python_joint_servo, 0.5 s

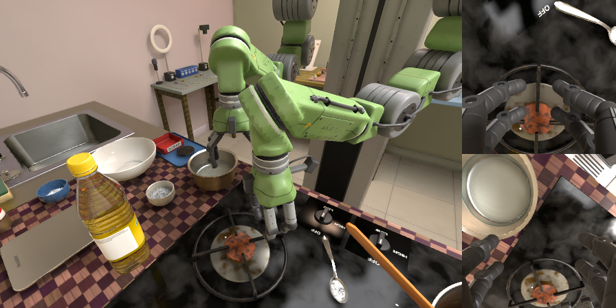R joints -12 -25 92 48 116 153 -2, 464 -119 122, 0 0 -100, -63 78 0, 92, tips 18 -54 147, 18 54 147, -18 54 147, -18 -54 147. L joints -19 12 51 49 116 152 12, 540 42 77, -5 3 -100, 54 84 0, 29, tips 18 23 147, 18 -23 146, -18 -23 146, -18 23 147. Torso joints 794. Base. Camera 797 192 444, -59 -58 -56, -68 74 -5
right.servo_j([-0.201, -0.437, 1.611, 0.829, 2.017, 2.675, -0.036])
right.gripper.move(0.092)
right.move_thumb(0.018, -0.054, 0.147)
right.move_index(0.018, 0.054, 0.147)
right.move_middle(-0.018, 0.054, 0.147)
right.move_ring(-0.018, -0.054, 0.147)
left.servo_j([-0.333, 0.203, 0.883, 0.857, 2.017, 2.658, 0.218])
left.gripper.move(0.029)
left.move_thumb(0.018, 0.023, 0.147)
left.move_index(0.018, -0.023, 0.146)
left.move_middle(-0.018, -0.023, 0.146)
left.move_ring(-0.018, 0.023, 0.147)
torso.move(0.794)
base.move(0.000, 0.000, 0.000)

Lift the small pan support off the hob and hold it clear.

left.servo_j([-0.333, 0.175, 0.793, 0.947, 2.086, 2.570, 0.281])
left.gripper.move(0.016)
left.move_thumb(0.018, 0.015, 0.147)
left.move_index(0.018, -0.016, 0.147)
left.move_middle(-0.018, -0.016, 0.147)
left.move_ring(-0.018, 0.016, 0.147)
